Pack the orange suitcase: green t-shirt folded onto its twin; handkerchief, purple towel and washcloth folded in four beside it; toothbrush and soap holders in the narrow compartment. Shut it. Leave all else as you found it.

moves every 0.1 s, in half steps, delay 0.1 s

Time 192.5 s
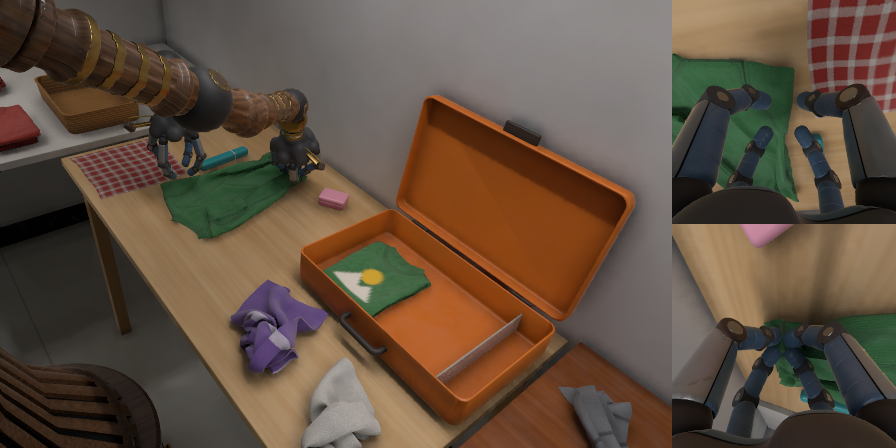C537 R487702574506592539400503506011t500484675i512500673m498515674r487498673e449596456 L407696559500600500403500526051t500535679i535500679m500465679r465500679e306600569

L499530496
L499524499
L499518499
L500510497
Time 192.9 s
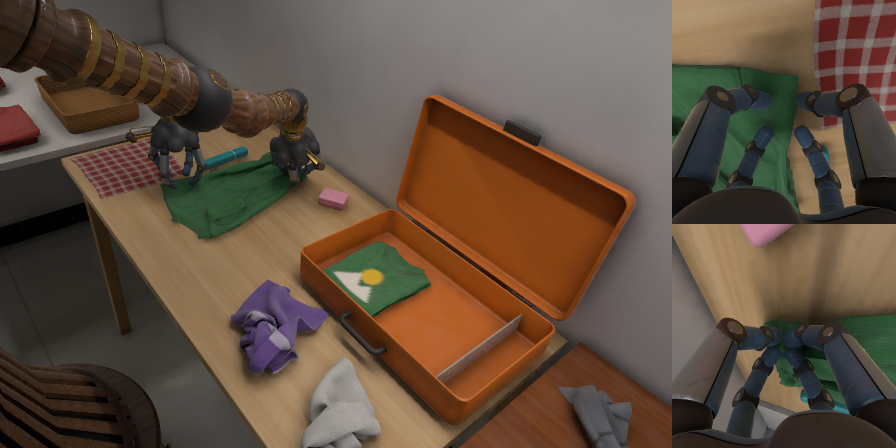C537 R487702574506592539400503506011t500484675i512500673m498515674r487498673e449596456 L407703558500600500403500526051t500535679i535500679m500465679r465500679e307603567

hold
hold
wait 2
L500500497
L500502497
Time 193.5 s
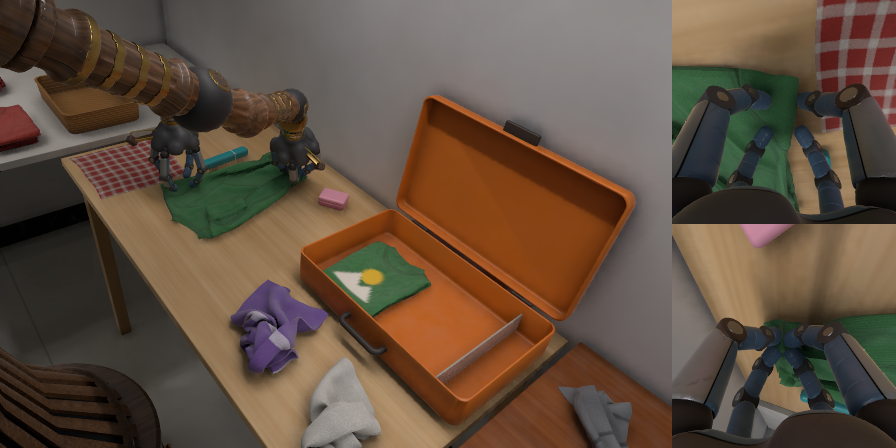C537 R487702574506592539400503506011t500484675i512500673m498515674r487498673e449596456 L407705558500600500403500526051t500535679i535500679m500465679r465500679e307604566

hold
hold
L499500499
L499502499
